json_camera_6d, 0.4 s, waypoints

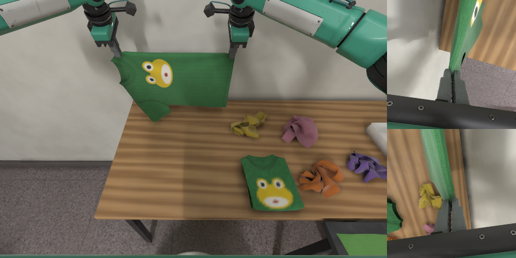R 134 -263 643, 1 41 91, 0 -91 41, 4. L -265 -267 643, 0 40 92, 1 92 -40, 3. Base. Head 0 49. Camera 1430, 0 -66 -75
{"right": {"position": [0.134, -0.263, 0.643], "rotation": [-1.000, 0.004, 0.007, -0.001, -0.913, 0.409], "gripper": 0.004}, "left": {"position": [-0.265, -0.267, 0.643], "rotation": [1.000, -0.005, 0.005, 0.007, 0.916, -0.401], "gripper": 0.003}, "base": [0.000, 0.000, 0.000], "head": [0.002, 0.849]}

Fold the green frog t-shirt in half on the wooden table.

{"right": {"position": [0.135, -0.274, 0.637], "rotation": [-1.000, 0.004, 0.007, -0.001, -0.929, 0.369], "gripper": 0.001}, "left": {"position": [-0.264, -0.277, 0.637], "rotation": [1.000, -0.001, 0.012, 0.005, 0.932, -0.362], "gripper": 0.001}, "base": [0.000, 0.000, 0.000], "head": [0.002, 0.849]}
